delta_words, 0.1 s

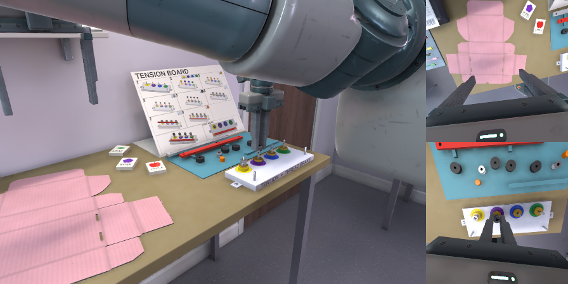R 140 308 791, 0 100 0, 87 0 49, 18. L -293 109 501, 0 100 0, 80 0 60, 128. Base. Camera 380, 0 35 94, 100 0 0

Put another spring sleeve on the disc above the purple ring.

R right 1 down 14 close 2 L right 0 tipaway 0 B500500500
